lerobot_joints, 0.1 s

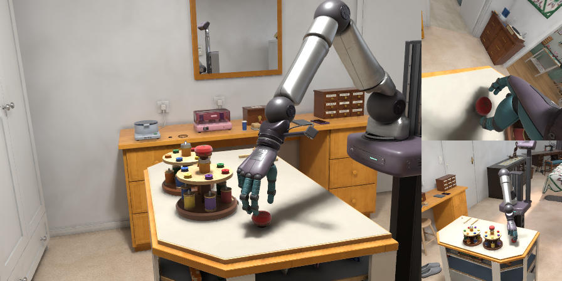R joints -9 38 18 96 -5 11 -13, 574 257 69, 0 0 -100, 80 60 -1, 62, tips 15 8 124, 24 85 126, 6 85 125, -10 40 66, -21 39 60. Torso joints 663. Base. Camera 852 1077 432, -19 -96 -23, -98 20 -5
{"j1.pos": -8.9, "j2.pos": 38.4, "j3.pos": 18.1, "j4.pos": 96.1, "j5.pos": -4.5, "j6.pos": 11.3, "j7.pos": -13.1, "grip.pos": 65, "thumb_x.pos": 14.6, "thumb_y.pos": 8.0, "thumb_z.pos": 124.2, "index_x.pos": 24.2, "index_y.pos": 85.4, "index_z.pos": 125.7, "middle_x.pos": 6.4, "middle_y.pos": 85.4, "middle_z.pos": 125.4, "ring_x.pos": -10.0, "ring_y.pos": 40.3, "ring_z.pos": 65.5, "little_x.pos": -21.2, "little_y.pos": 39.2, "little_z.pos": 59.5, "t1.pos": 663.1, "forward.pos": 0.0, "left.pos": 0.0, "turn_left.pos": 0.0}

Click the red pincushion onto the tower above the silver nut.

{"j1.pos": -9.4, "j2.pos": 40.5, "j3.pos": 17.4, "j4.pos": 96.6, "j5.pos": -4.8, "j6.pos": 8.7, "j7.pos": -13.1, "grip.pos": 65, "thumb_x.pos": 14.7, "thumb_y.pos": 8.0, "thumb_z.pos": 124.2, "index_x.pos": 24.2, "index_y.pos": 85.6, "index_z.pos": 125.7, "middle_x.pos": 6.3, "middle_y.pos": 85.6, "middle_z.pos": 125.4, "ring_x.pos": -10.0, "ring_y.pos": 40.2, "ring_z.pos": 65.4, "little_x.pos": -20.9, "little_y.pos": 39.2, "little_z.pos": 59.6, "t1.pos": 663.1, "forward.pos": -0.2, "left.pos": 0.1, "turn_left.pos": 0.0}
